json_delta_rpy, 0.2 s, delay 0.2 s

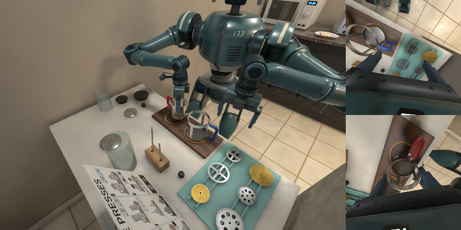R 332 -91 924, 1 0 -100, -89 -45 -1, 81. L 374 184 1002, 0 0 -100, 0 100 0, 110. Base. Camera 862 226 1424, -61 -40 -68, -55 83 0

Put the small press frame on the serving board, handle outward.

{"right": {"position": {"x": 3.7, "y": -7.7, "z": -12.0}, "grip": 0.67}}
